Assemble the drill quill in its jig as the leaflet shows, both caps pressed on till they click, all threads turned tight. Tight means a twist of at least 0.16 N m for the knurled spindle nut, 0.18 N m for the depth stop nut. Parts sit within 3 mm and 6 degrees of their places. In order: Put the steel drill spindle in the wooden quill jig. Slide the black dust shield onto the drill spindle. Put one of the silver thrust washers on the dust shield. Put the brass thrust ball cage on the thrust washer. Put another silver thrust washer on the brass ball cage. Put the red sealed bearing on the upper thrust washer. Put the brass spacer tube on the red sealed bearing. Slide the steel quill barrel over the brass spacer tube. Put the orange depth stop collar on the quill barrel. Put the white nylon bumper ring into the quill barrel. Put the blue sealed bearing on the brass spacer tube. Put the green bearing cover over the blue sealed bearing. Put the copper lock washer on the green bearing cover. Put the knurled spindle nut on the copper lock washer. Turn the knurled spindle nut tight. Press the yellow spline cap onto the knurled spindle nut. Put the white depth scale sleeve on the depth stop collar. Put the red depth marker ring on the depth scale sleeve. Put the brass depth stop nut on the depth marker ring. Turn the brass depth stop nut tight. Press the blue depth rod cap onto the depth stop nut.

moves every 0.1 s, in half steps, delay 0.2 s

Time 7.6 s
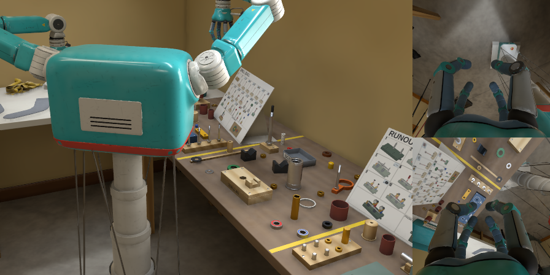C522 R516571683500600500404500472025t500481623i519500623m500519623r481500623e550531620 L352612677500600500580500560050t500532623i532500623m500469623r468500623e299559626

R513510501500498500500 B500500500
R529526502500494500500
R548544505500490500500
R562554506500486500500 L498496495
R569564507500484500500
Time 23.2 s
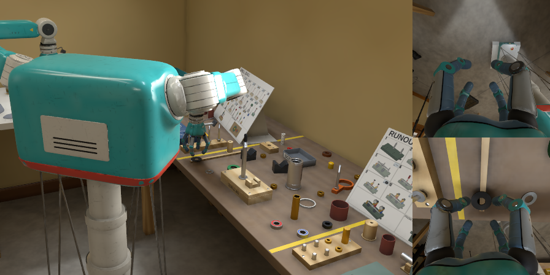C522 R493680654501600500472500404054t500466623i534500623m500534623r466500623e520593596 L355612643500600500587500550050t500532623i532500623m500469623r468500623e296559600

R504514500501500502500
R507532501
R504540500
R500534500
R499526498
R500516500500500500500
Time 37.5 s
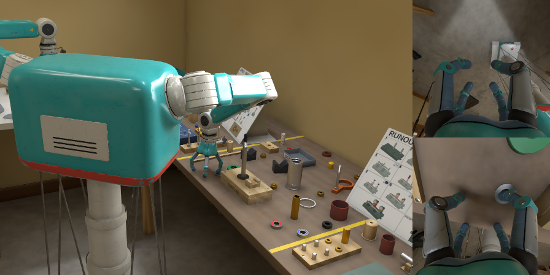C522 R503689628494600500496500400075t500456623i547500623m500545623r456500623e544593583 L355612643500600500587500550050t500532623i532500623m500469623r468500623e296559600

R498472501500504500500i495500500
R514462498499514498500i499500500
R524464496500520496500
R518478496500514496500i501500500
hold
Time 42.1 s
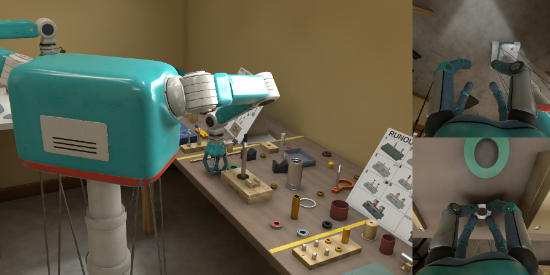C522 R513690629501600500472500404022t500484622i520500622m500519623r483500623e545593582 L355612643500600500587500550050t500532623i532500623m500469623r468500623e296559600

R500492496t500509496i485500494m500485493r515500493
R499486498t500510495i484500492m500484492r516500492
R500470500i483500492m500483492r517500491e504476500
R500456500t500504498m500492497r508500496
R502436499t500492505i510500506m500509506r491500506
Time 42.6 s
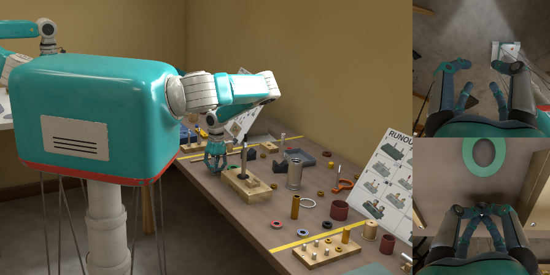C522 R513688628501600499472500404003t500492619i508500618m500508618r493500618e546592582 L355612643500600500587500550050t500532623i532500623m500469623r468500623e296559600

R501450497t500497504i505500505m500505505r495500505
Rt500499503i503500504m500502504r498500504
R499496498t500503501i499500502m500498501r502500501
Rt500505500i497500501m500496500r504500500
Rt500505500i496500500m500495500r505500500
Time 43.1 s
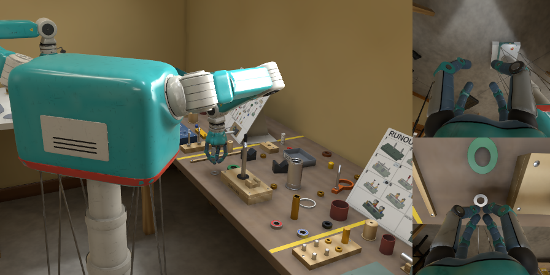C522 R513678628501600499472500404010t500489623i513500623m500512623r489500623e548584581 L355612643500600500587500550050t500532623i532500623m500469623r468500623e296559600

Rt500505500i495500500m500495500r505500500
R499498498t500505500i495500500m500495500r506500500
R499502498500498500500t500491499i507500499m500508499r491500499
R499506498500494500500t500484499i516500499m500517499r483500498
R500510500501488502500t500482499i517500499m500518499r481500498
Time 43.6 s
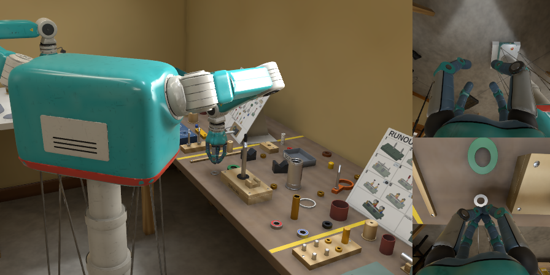C522 R514678628501600499472500404002t500493625i509500624m500508624r492500625e548584581 L355612643500600500587500550050t500532623i532500623m500469623r468500623e296559600

R500512500501486502500t500487500r486500500
R499512498501488502500
R499510498502490499500
R500504500502494499500
R500500500500496500500
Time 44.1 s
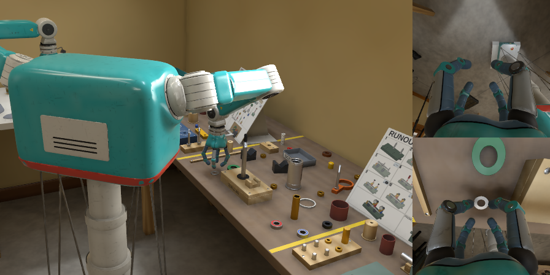C522 R513682628500600500481500402039t500473623i526500623m500526623r474500623e548586581 L355612643500600500587500550050t500532623i532500623m500469623r468500623e296559600

Ri501500500
hold
R499498498
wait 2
R498512496
R498528495
R498532496
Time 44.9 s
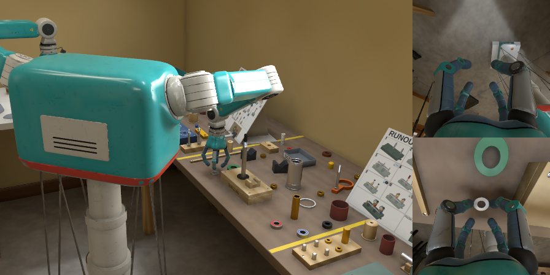C522 R514682629500600500484500401041t500473623i527500623m500527623r473500623e548587581 L355612643500600500587500550050t500532623i532500623m500469623r468500623e296559600

R499528498
R499520498
R499512498
R499506498
hold
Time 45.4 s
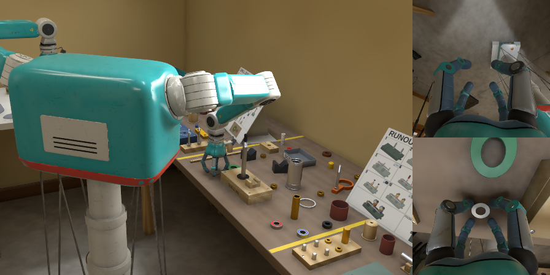C522 R513690628500600500484500401040t500473623i527500623m500527623r473500623e546592582 L355612643500600500587500550050t500532623i532500623m500469623r468500623e296559600

Ri500500501m500501501
hold
Rt500503500i497500500m500497500r504500500
R499508498t500505500i496500500m500496500
R499510498m500495500r505500500
R500510496500500500500t500505500i496500500r505500500
R499510494t500505500i496500500m500496500r505500500
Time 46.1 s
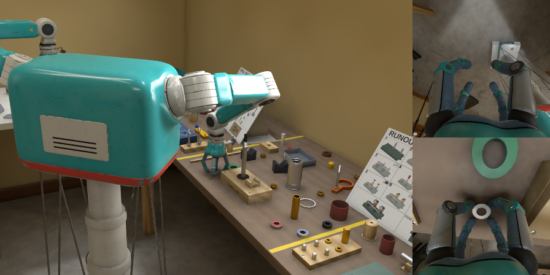C522 R513690629500600500484500401036t500476623i525500623m500525623r476500623e546592582 L355612643500600500587500550050t500532623i532500623m500469623r468500623e296559600

Rt500505500m500496500r505500500
Rt500505500i496500500m500496500r505500500
Rt500505500i499500500m500496500r505500500
R501510493498500501500t500501500m500499500r501500500
Rt500506497i492500497m500492497r508500496
hold
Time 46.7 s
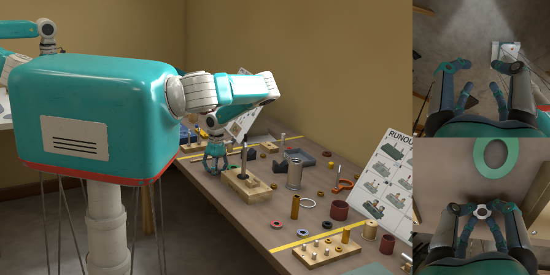C522 R513690629500600501484501401027t500481624i521500623m500521623r481500623e546592582 L355612643500600500587500550050t500532623i532500623m500469623r468500623e296559600

Ri492500497
Rt500504498i491500497m500492497r509500496
Rt500505498i490500496m500490496r511500496
R499504494t500506498i489500496m500489496r512500495
R499498494t500507497i487500495m500488495r513500494
R502492495t500508496i486500494m500487494r514500493
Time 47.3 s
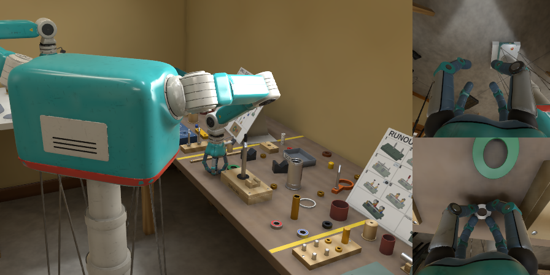C522 R513690629500600501484501401022t500484622i520500622m500520622r482500623e546592582 L355612643500600500587500550050t500532623i532500623m500469623r468500623e296559600

R500486496t500509495i485500493m500485493r516500492
R499470498t500510495i484500492m500484492r517500491
R500454500i482500491m500483491r518500490
R502432499t500511494i481500491m500482491r519500490
R501414497t500512494i480500490m500480490r520500489
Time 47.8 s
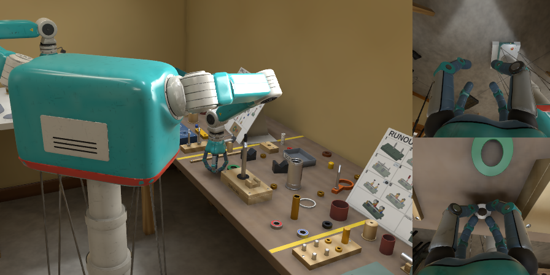C522 R513686628500600500484500401021t500485622i520500622m500520622r483500623e547590581 L355612643500600500587500550050t500532623i532500623m500469623r468500623e296559600

R501400497t500513493i479500489m500479489r522500488
R502394495500498500500t500514492i478500488m500478488r523500487e516428482
R510394489500496500500i476500487m500477487r524500486
R519396479499496498500t500515491i475500486m500476486r525500485
R527400471500496500500t500516490i474500485m500475485r526500484
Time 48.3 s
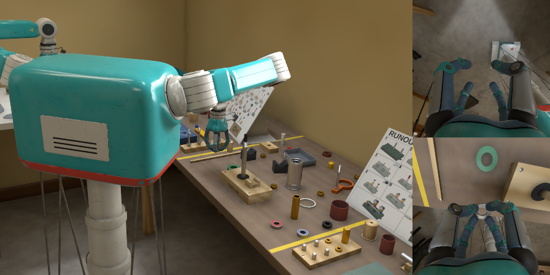C522 R514662627500600501485501401021t500485622i520500623m500519623r483500623e552575578 L355612643500600500587500550050t500532623i532500623m500469623r468500623e296559600

R534404463500494500500t500517490i473500484m500474484r527500483
R539410454498494501500t500518489i472500483m500473483r528500482
R545418448497494499500i471500482m500472482r529500481
R554442439t500519488i470500481m500471481r530500480
R561466434500496500500t500520487i469500480m500470480r531500478
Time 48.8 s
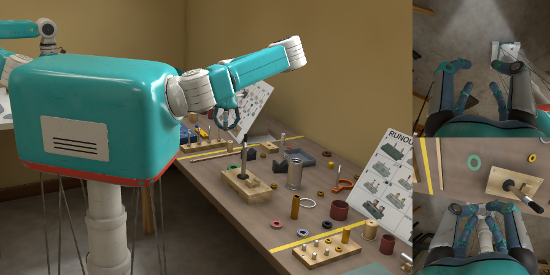C522 R522637618500600501489501401021t500485622i520500623m500519623r483500623e560560564 L355612643500600500587500550050t500532623i532500623m500469623r468500623e296559600

R557486436500496500500t500521486i468500478m500469478r532500477
R548498446500496500500e519494435
R535506461t500522485i466500477m500467477r534500475
R522508475i466500476m500466476r534500474
R510508487
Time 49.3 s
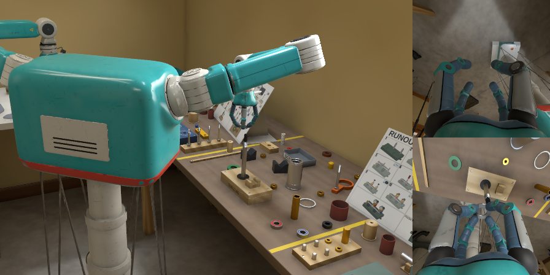C522 R536631602500600501493501400021t500485622i520500623m500519623r483500623e567556542 L355612643500600500587500550050t500532623i532500623m500469623r468500623e296559600

R503504497
hold
hold
hold
hold
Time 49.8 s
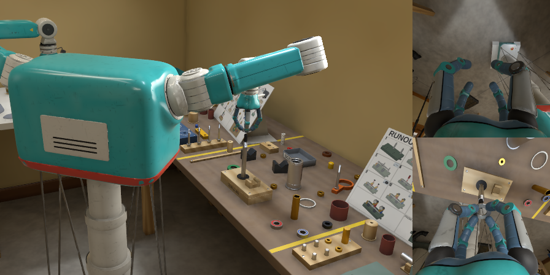C522 R538633600500600501493501400021t500485622i520500623m500519623r483500623e568556539 L355612643500600500587500550050t500532623i532500623m500469623r468500623e296559600

R499498498500498500500
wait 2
R498510501
R497522503
R499528503
R500528500
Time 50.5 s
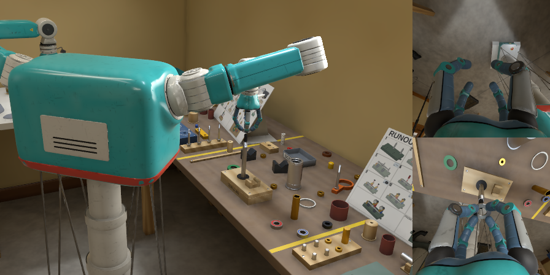C522 R538634600500600501494501400021t500485622i520500623m500519623r483500623e568557539 L355612643500600500587500550050t500532623i532500623m500469623r468500623e296559600

R499530498
R499530498
R499530498
R500528500
R499528498
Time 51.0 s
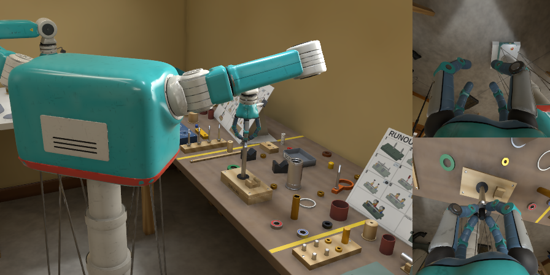C522 R538642601500600501494501400021t500485622i520500623m500519623r483500623e569560542 L355612643500600500587500550050t500532623i532500623m500469623r468500623e296559600

R499530498
R499530498
R499530498
R500528500e499508512
R499524498
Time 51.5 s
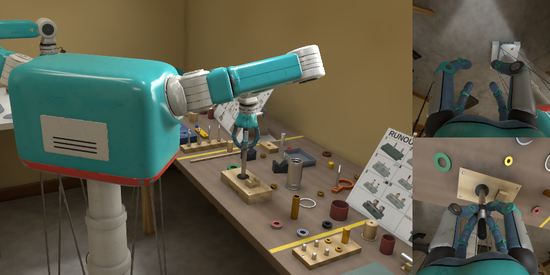C522 R538651601500600501494501400021t500485622i520500623m500519623r483500623e569564545 L355612643500600500587500550050t500532623i532500623m500469623r468500623e296559600

R499512498
hold
hold
hold
R499498498t500520487i469500479m500469479r531500478
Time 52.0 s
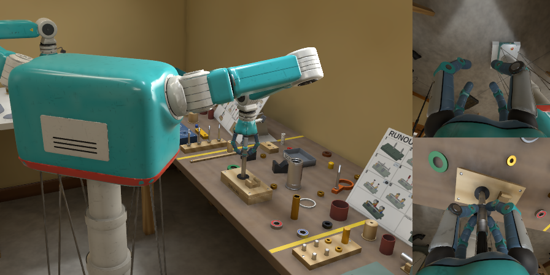C522 R538656601500600501494501400021t500485622i520500623m500519623r483500623e569566547 L355612643500600500587500550050t500532623i532500623m500469623r468500623e296559600

R499500498t500508494i483500490m500483490r517500490
Rt500493500i501500499m500502499r497500499
Rt500487501i508500500m500509500r489500500
R500482500t500486502i510500501m500511501r487500501
R500460500t500492502i509500502m500509502r490500502
R500434500i504500501m500503501
R501416497r499500500
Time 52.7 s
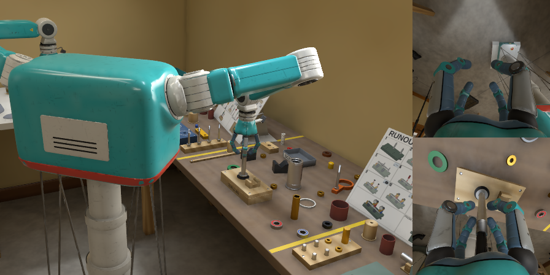C522 R538656601500600501494501400038t500474623i525500622m500525622r476500622e569565547 L355612643500600500587500550050t500532623i532500623m500469623r468500623e296559600

R505404498
R513402494499498498500
R542418486499494498500
R571438478500488500500
R588454472500484500500
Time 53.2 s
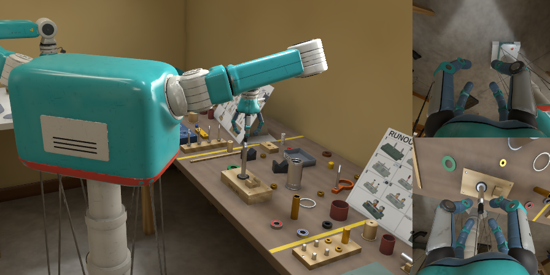C522 R539634600501600501494501400043t500471624i528500623m500528623r472500623e569557539 L355612643500600500587500550050t500532623i532500623m500469623r468500623e296559600

R593460472498482501500
R591464473498484501500
R589464474499484498500
R578468474501486497500
R567472479500488500500
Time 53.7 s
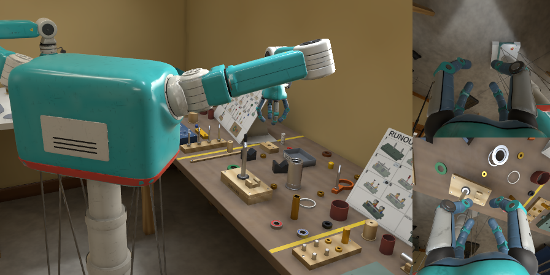C522 R561621594500600500508500400043t500471624i528500623m500528623r472500623e570555523 L355612643500600500587500550050t500532623i532500623m500469623r468500623e296559600

R550480485500490500500
R533486490
R516492493
R505496498500498500500
hold
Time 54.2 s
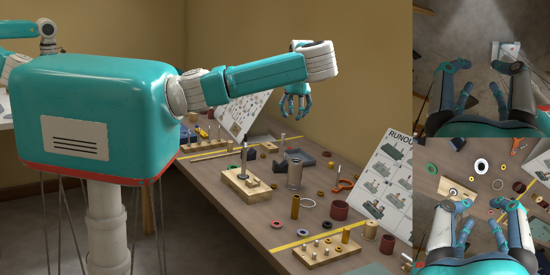C522 R577615589500600501518501402043t500471624i528500623m500528623r472500623e569555517 L355612643500600500587500550050t500532623i532500623m500469623r468500623e296559600

hold
hold
hold
R499496498 B502500501
B506500505
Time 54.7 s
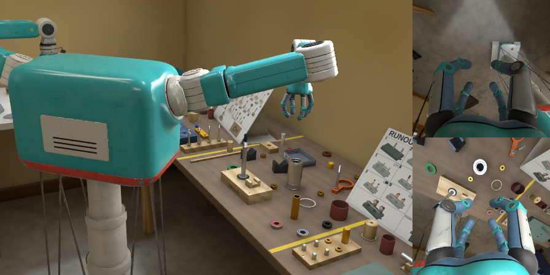C522 R578615589500600501518501402043t500471624i528500623m500528623r472500623e569555517 L355612643500600500587500550050t500532623i532500623m500469623r468500623e296559599

R500498500 B513500510
B520500517
B526501523
R499498503 B533501528
R499498503 L498498501 B540502530
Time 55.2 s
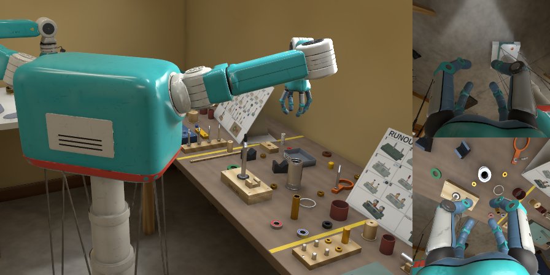C522 R578615599500600501521501402043t500471624i528500623m500528623r472500623e571555525 L354612647500600500585500552050t500532623i532500623m500469623r468500623e296559602

B546503533
B551503538
B556504539
R500498500 L499498498 B561505540
B565506541
